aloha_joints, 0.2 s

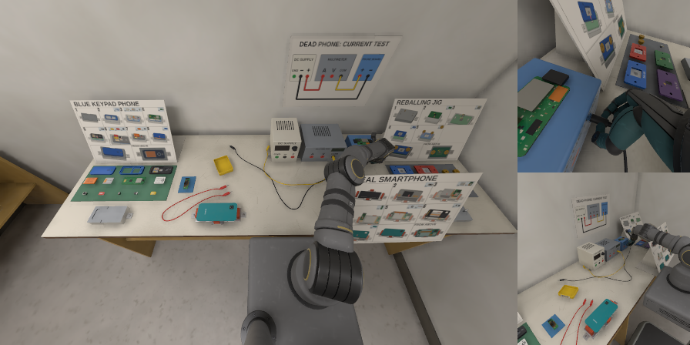R joints 14 83 -57 52 70 41 48, 578 -385 31, 50 24 -84, -12 -93 -34, 1, tips 14 28 90, 16 47 91, 5 38 53. Torso joints 575. Base. Camera 11 158 736, 57 0 -82, 0 -100 0
[0.241, 1.448, -1.000, 0.901, 1.217, 0.713, 0.845, 0.02, 0.014, 0.028, 0.090, 0.016, 0.047, 0.091, 0.005, 0.038, 0.053, 0.575, 0.000, 0.000, 0.000]

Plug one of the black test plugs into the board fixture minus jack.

[0.245, 1.454, -1.005, 0.884, 1.212, 0.719, 0.860, 0.00, 0.017, 0.034, 0.087, 0.017, 0.041, 0.088, 0.005, 0.038, 0.053, 0.575, 0.000, 0.000, 0.000]
